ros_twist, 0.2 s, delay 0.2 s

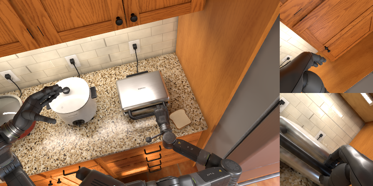R 473 -301 83, 69 -5 -72, 72 1 69, 9, tips 15 29 124, 21 53 125, 4 52 125, -13 54 122, -27 61 109. L 320 73 642, -18 -98 8, -98 17 -11, 96, tips 15 12 123, 21 -106 124, 4 -106 125, -13 -107 122, -28 -104 102. Camera -79 -167 1232, 52 -5 -85, -23 -97 -9

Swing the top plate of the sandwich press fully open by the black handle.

right_twist: {linear: {x: 0.009, y: -0.003, z: 0.110}, angular: {x: -0.01, y: -0.05, z: 0.01}}
right_gripper: {position: 0.000}
right_thumb: {thumb_x: 0.000, thumb_y: 0.000, thumb_z: 0.000}
right_index: {index_x: 0.000, index_y: 0.000, index_z: 0.000}
right_middle: {middle_x: 0.000, middle_y: -0.008, middle_z: -0.002}
right_ring: {ring_x: 0.000, ring_y: 0.000, ring_z: 0.000}
right_little: {little_x: 0.000, little_y: 0.000, little_z: 0.000}
left_twist: {linear: {x: 0.005, y: -0.004, z: -0.001}, angular: {x: 0.00, y: 0.00, z: 0.00}}
left_gripper: {position: 0.096}
left_thumb: {thumb_x: 0.000, thumb_y: 0.000, thumb_z: 0.000}
left_index: {index_x: 0.000, index_y: 0.000, index_z: 0.000}
left_middle: {middle_x: 0.000, middle_y: 0.000, middle_z: 0.000}
left_ring: {ring_x: 0.000, ring_y: 0.000, ring_z: 0.000}
left_little: {little_x: 0.000, little_y: 0.000, little_z: 0.000}
